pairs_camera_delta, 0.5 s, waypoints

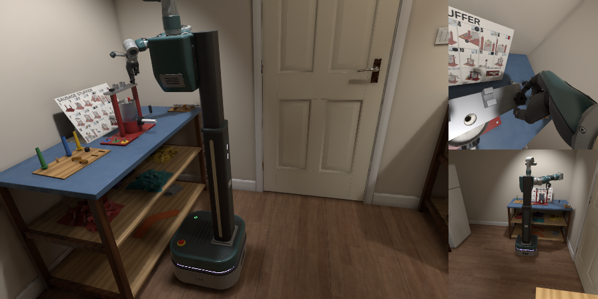R -565 -424 1655, 8 90 43, -45 -35 82, 25, tips 15 19 124, 15 73 125, 7 44 69, -10 41 61, -22 40 55. Base. Camera 1349, -7 -90 -43

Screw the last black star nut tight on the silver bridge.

position x=-1 y=+0 z=+1 rotation rx=-4.3 ry=-50.1 rz=-23.5 grip=-1 thumb thumb_x=-1 thumb_y=+0 thumb_z=+0 index index_x=+0 index_y=+1 index_z=+0 middle middle_x=+0 middle_y=-1 middle_z=+5 ring ring_x=+0 ring_y=-1 ring_z=+5 little little_x=+1 little_y=-1 little_z=+4 | base forward=+0 left=+0 turn_left=+0.0
